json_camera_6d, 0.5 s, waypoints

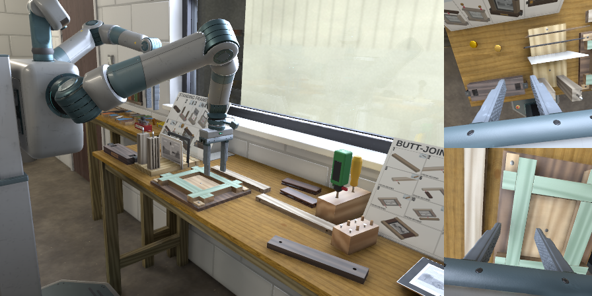R -26 86 1372, -4 96 28, -75 15 -64, 70. L -311 -187 1588, -4 96 28, 66 24 -72, 51. Base. Camera 529, 4 -96 -28
{"right": {"position": [-0.026, 0.086, 1.372], "rotation": [0.661, 0.231, -0.714, -0.749, 0.154, -0.644], "gripper": 0.070}, "left": {"position": [-0.311, -0.187, 1.588], "rotation": [0.753, -0.161, 0.639, 0.657, 0.238, -0.715], "gripper": 0.051}, "base": [0.000, 0.000, 0.000]}

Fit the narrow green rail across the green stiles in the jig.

{"right": {"position": [-0.047, 0.033, 1.341], "rotation": [0.661, 0.231, -0.714, -0.749, 0.153, -0.645], "gripper": 0.070}, "left": {"position": [-0.312, -0.187, 1.588], "rotation": [0.749, -0.167, 0.641, 0.662, 0.233, -0.712], "gripper": 0.051}, "base": [0.000, 0.001, 0.000]}
